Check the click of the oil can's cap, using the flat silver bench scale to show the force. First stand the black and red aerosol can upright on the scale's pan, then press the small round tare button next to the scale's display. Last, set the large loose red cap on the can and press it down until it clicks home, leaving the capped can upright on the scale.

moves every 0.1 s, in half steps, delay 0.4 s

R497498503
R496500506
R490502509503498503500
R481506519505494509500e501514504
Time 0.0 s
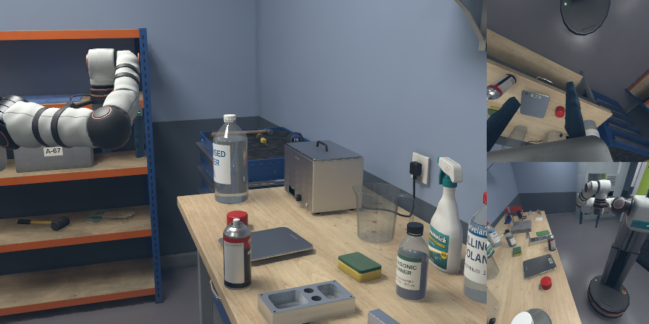C513 R418567568500600500413500550096e434541512

R469510529509492516500e501514504
R458512539514490525500e502520508
R446510547519488532500e502530508
R433508553525486538500e502532512
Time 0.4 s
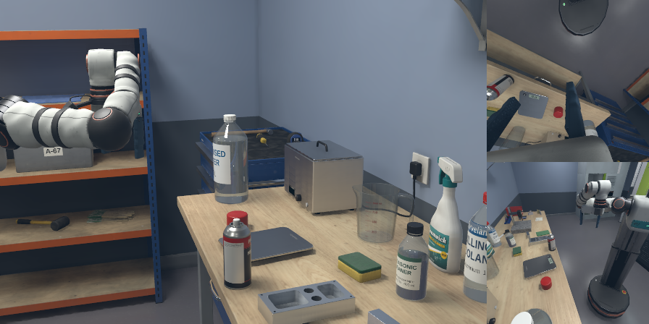C513 R417567569498600502413497548096e435542512

R422500559529488543500e500538513
R413490564532492553500e497546516
R411476569534496560500e494550513
R416460571536502566500e488556508
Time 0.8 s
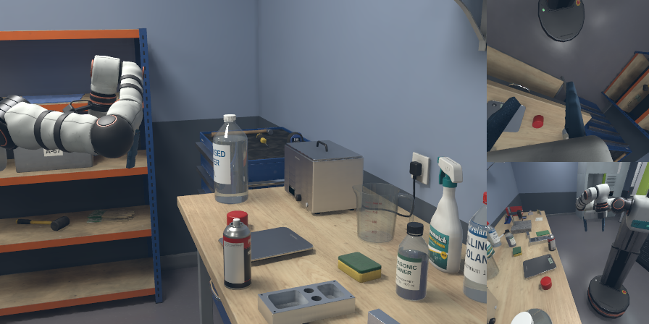C513 R407570577477597512412474539096e435546513

R428444576538510572500e484564503
R447430578538522578500e475564500
R475422579533532582500e469566495
R513424580527544584500
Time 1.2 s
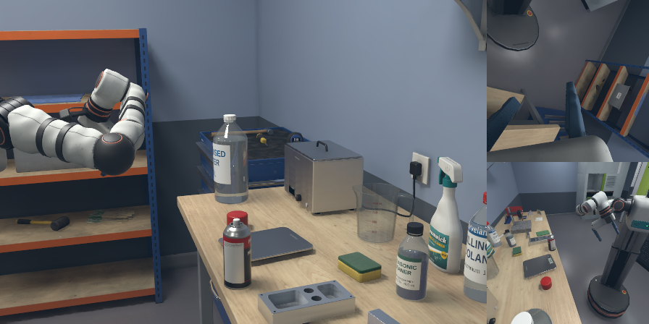C513 R389567590440574531430433523096e434555516

R554440581519556584500
R594478581508568575500
R620530579493578555500
R633572566480584536500
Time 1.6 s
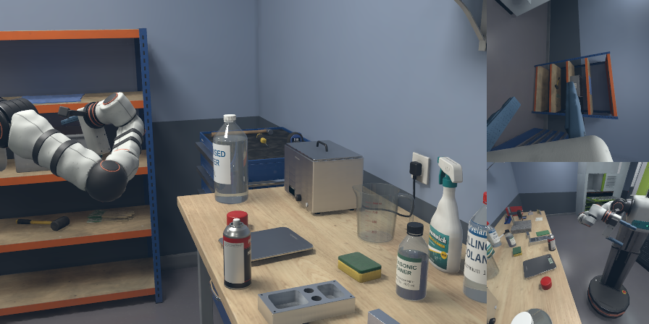C513 R381552606420518557484402509096e429570516

R639588539479588526500
R643590508481590521500
R651578479488590521500
R664556455495590525500e482502483
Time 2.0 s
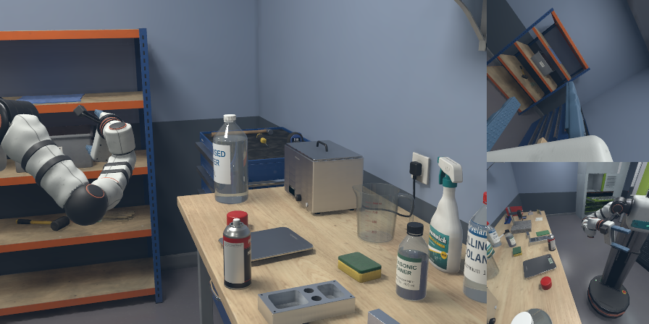C513 R399550620452485587531405501096e419581511

R673544431504592530500e491502492
R670546407508592531500
R650550386507590529500
R626552369509590529500
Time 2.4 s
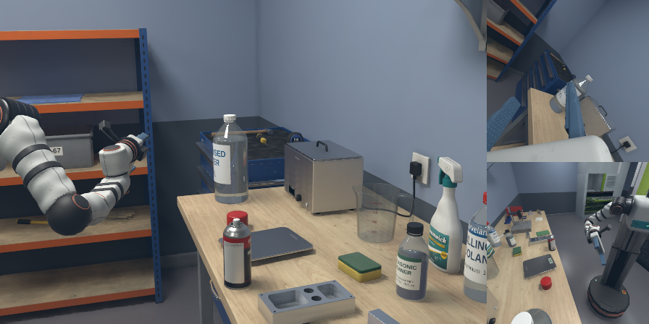C513 R435570622525494597545412483096e412584505

R604552359520592529500
R582548356539592529500
R558546361555592526500
R534544371559590519500
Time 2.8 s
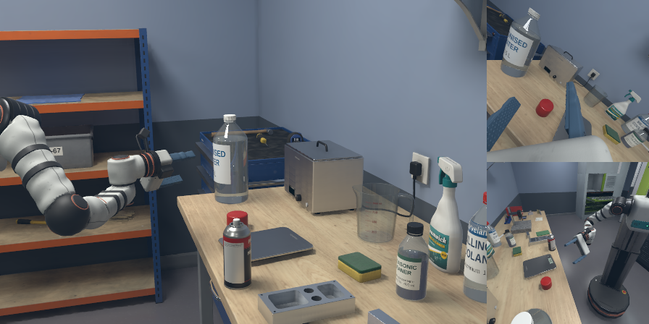C513 R467578605575501566543423453096e412584504

R508546388554584512500
R486546406548578505500
R472542421540570502500
R463538438534562500500
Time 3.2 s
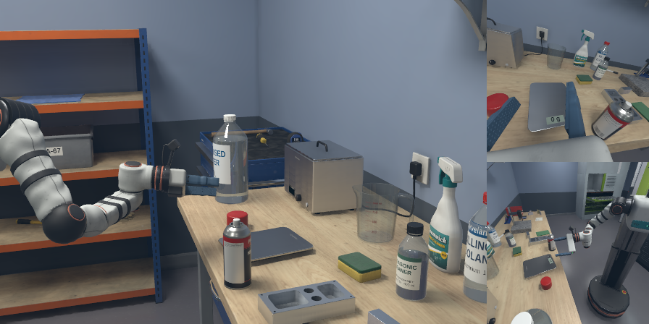C513 R487590571599514500506454412096e408590509

R460532454527556498500
R462526466520546498500
R467520475516536497500
R472514484512528498500
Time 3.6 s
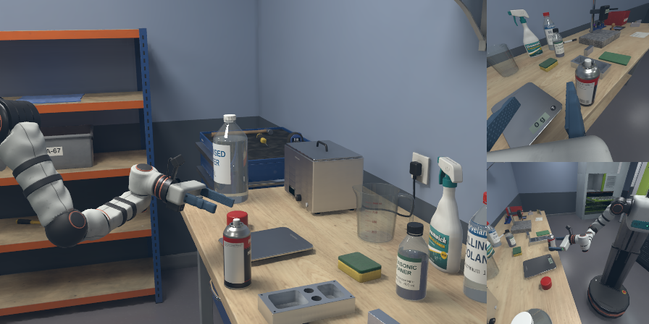C513 R484600551585526454457485411096e405596518

R480508490506520500500
R488504495502510499500
hold
hold
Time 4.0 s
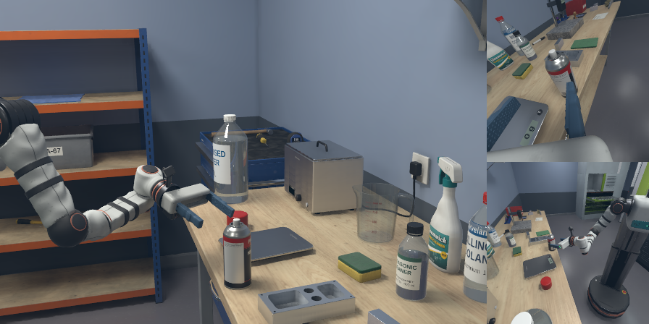C513 R477606543568533434431498428096e404599525

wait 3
R497498503
hold
hold
R513512483
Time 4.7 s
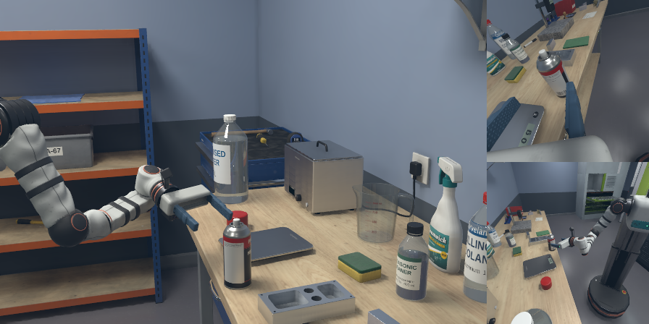C513 R475607542563534431426500433096e403600527

R532528462
R544534448
R549532442502500499492
R548526447
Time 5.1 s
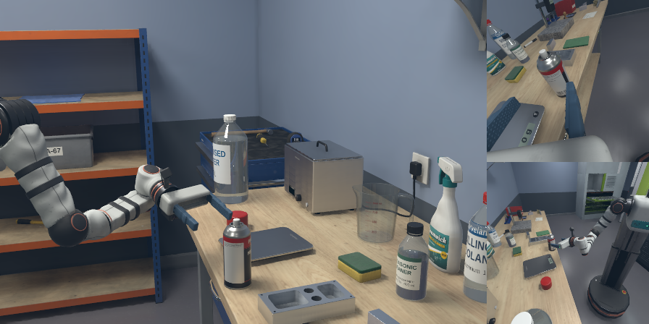C513 R475607542563534431426500432096e403600527

R543522452500500500488
R534516462
R527510472500498500488
R520506489
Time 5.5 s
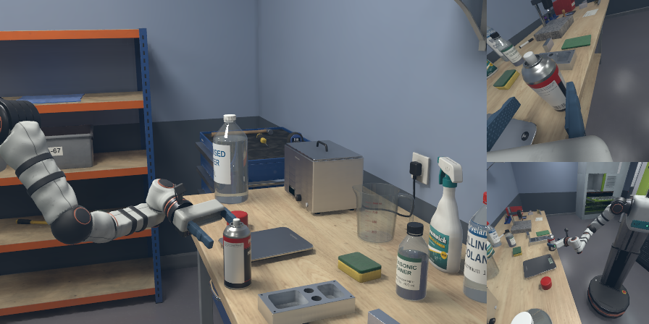C513 R486614530563534430426500433095e408595518

R512502505
R505498509
R500500506
hold
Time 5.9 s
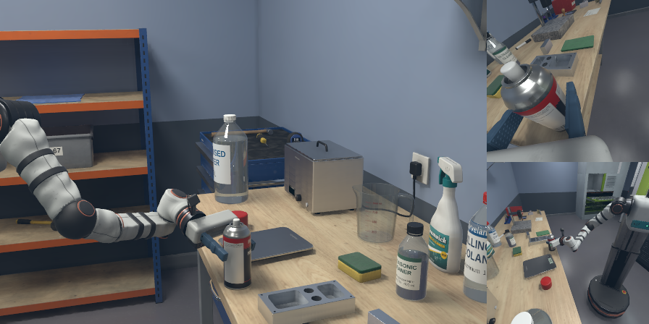C513 R493618523563534430426500433073e412590514

R498498501500500500460
R498498501500500500460
R499498503500500500460
R499498503500500500490
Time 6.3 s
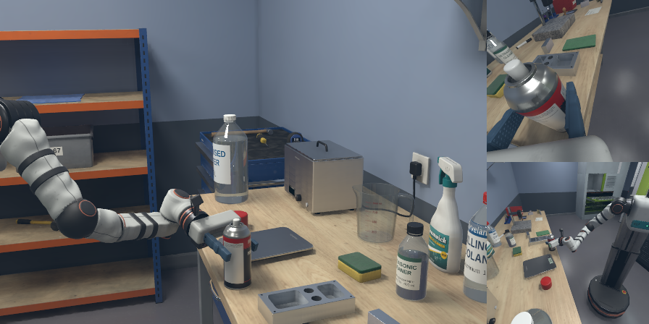C513 R494618524563534430426500433072e412590516

R498500501500500500490
R498500501500500500490
hold
hold
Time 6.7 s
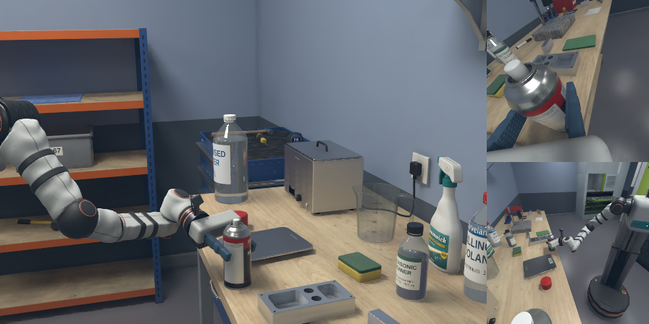C513 R495618524563534430426500433065e412590516

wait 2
R500472500500496500500
R504444507500492500500
R517436532501486497500
R530442562501480497500
R542462585499476498500
R548484596499474498500
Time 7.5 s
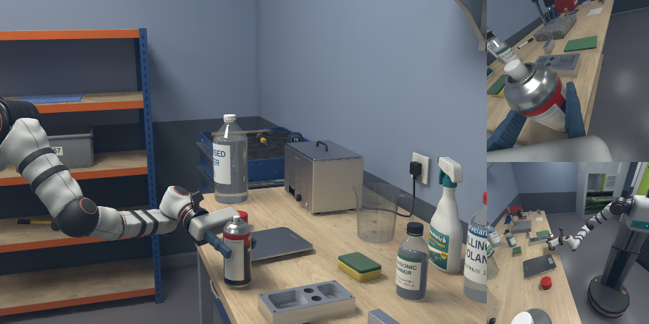C513 R495614524564534432428499431065e413589514

R549496600499472498500
R547498600500472500500
R547498598502472499500
R545498595501472497500
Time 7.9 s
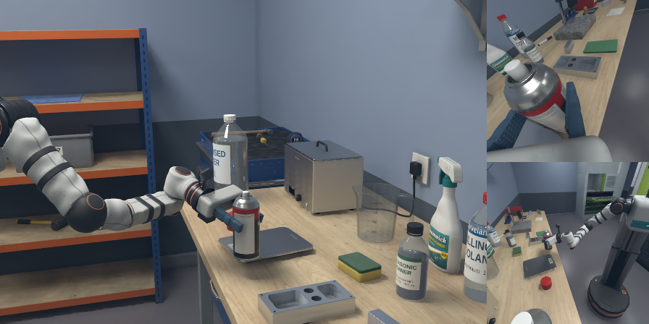C513 R503605538574534442438500421065e417588519

R538504586501476497500
R533508576502478499500
R525512557502482499500
R517512539502486499500
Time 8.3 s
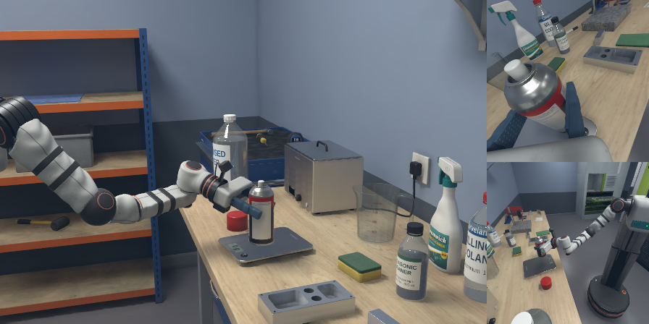C513 R514605559583534457455499411065e417592538

R505508522
R498500507
hold
hold
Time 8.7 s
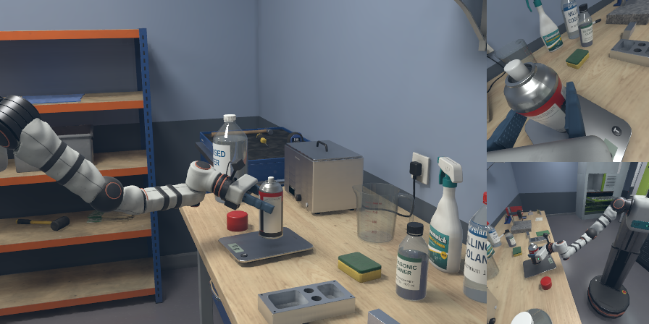C513 R521608574589534469467499406065e418588552

hold
hold
R497496497
R496494495
hold
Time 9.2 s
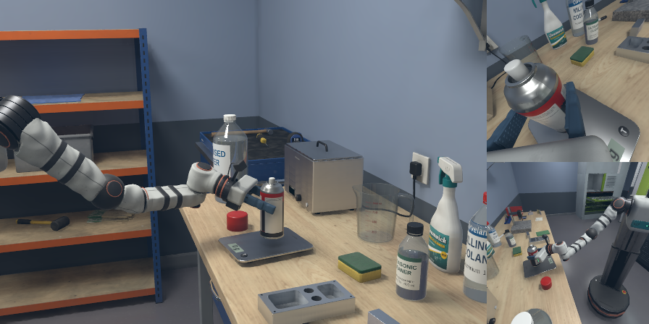C513 R522609576589535471469499405065e418588554

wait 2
R496510499
R496520499
R496520499
R496514499502498499515
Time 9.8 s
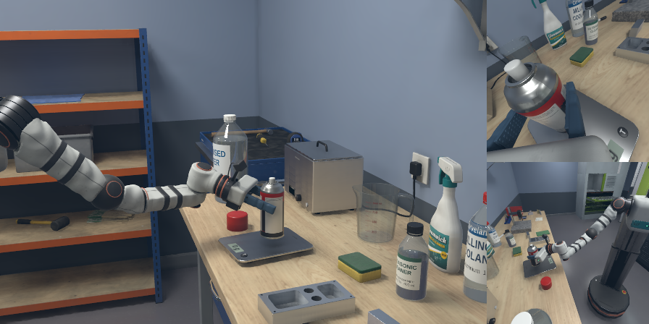C513 R522609576589535471469499405065e418588554

R496506499
hold
hold
hold
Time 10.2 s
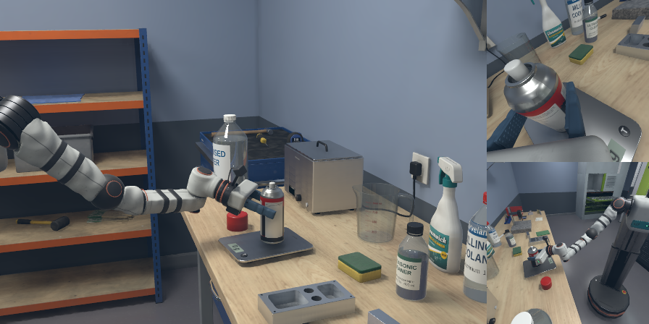C513 R522613576589534471469499405065e418588554

hold
hold
R489498493500502500508
R478498490
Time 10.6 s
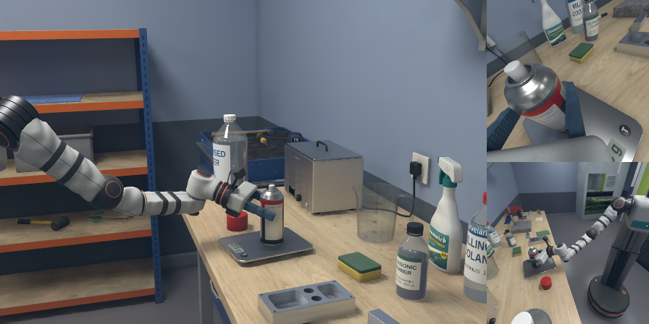C513 R522613576590534472470500405081e418588554

R462496500
R446494509
R430496512501502504500
R423502504504504511471
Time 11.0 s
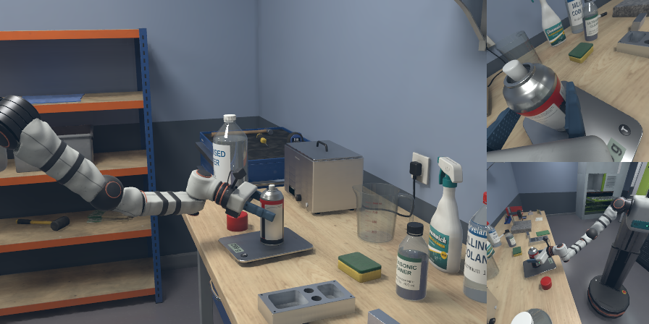C513 R521614575589535471469500405081e417589553

R443508487505506515500
R472512471505506515460
R490514463505506515465
R496516461506506517460
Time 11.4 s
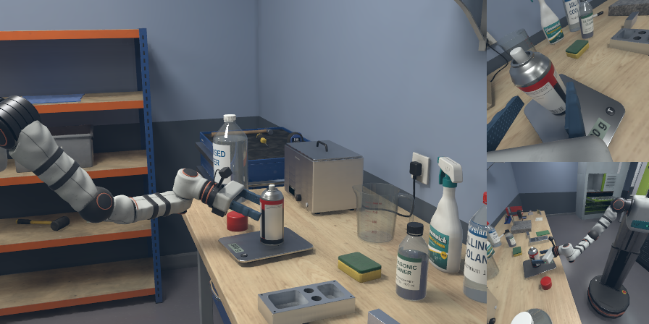C513 R513613576589535472469500405089e412595548

R498518463506506517468
R497520465506506517500
R498530467506508519500
R499540471506508519500
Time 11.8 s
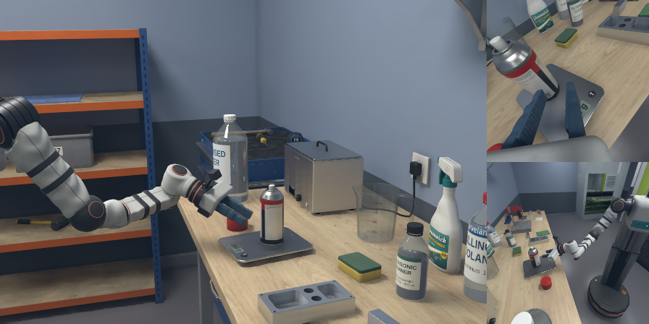C513 R503616571583547471466501406032e410597541

R499542484506504513500
R498536494
R496526499
R496520501
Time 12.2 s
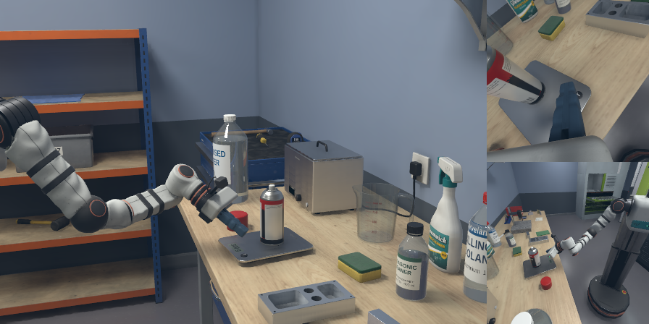C513 R503621563574559469462500408000e413595535

R498516501
R498512501500500500500
R498506501
hold
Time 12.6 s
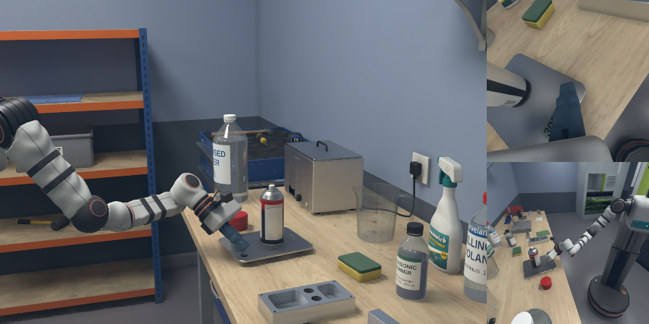C513 R503630561570564469460500408000e413595535

hold
R498480501
R497454505501496502500
R494440527499488503500
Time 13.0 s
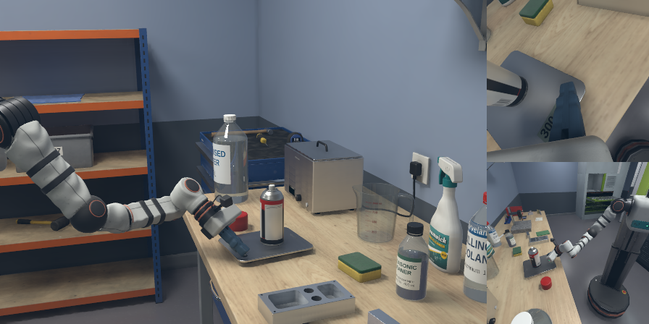C513 R503632561570564469460500408000e412595536

R490440554499480504527
R487456578501474504500
R486478593501474504540
R486492599501474504540
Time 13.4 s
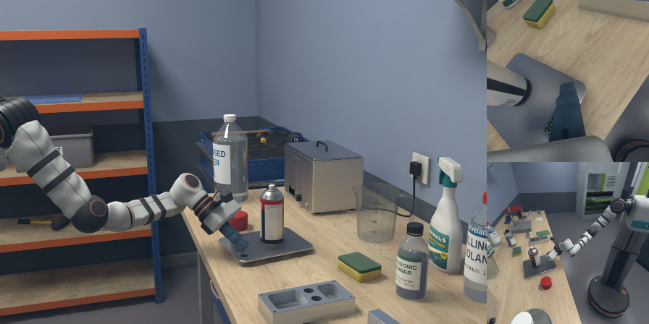C513 R503628562571565471461500408000e413594534

R484494600501474504540
R483494596501474504536
R483494592501474504536
R484496581501476504500
